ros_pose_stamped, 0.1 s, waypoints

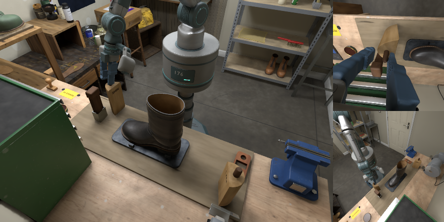R 506 -254 1082, 28 -11 -95, 37 93 0, 35. Base. Camera 1098 219 1627, -66 -22 -72, -33 94 1
pose: {position: {x: 0.5060, y: -0.2543, z: 1.0823}, orientation: {x: 0.186, y: 0.971, z: -0.028, w: 0.150}}
gripper: {position: 0.0347}
base: {forward: 0.0000, left: 0.0000, turn_left: 0.000}

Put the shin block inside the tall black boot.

pose: {position: {x: 0.5056, y: -0.2540, z: 1.0768}, orientation: {x: 0.181, y: 0.972, z: -0.027, w: 0.148}}
gripper: {position: 0.0338}
base: {forward: 0.0001, left: 0.0002, turn_left: 0.000}
